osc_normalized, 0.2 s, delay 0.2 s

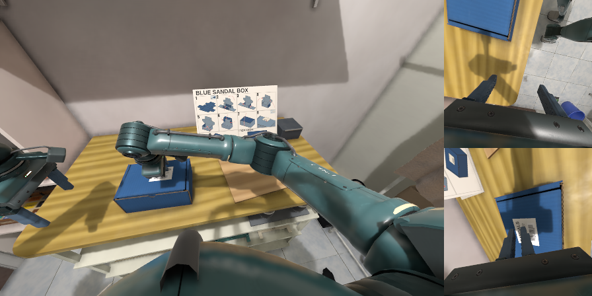R 476 111 146, 44 -2 -90, -90 4 -44, 12. L 366 351 186, 0 0 -100, -100 2 0, 86. Base. Head -11 42. Camera 111 -16 528, 73 -14 -67, -19 -98 0

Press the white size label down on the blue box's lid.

[-0.003, 0.004, -0.063, 0.000, 0.000, 0.000, 0.78, 0.000, 0.000, 0.000, 0.000, 0.000, 0.000, -0.56, 0.000, 0.000, 0.000, 0.000, 0.000]
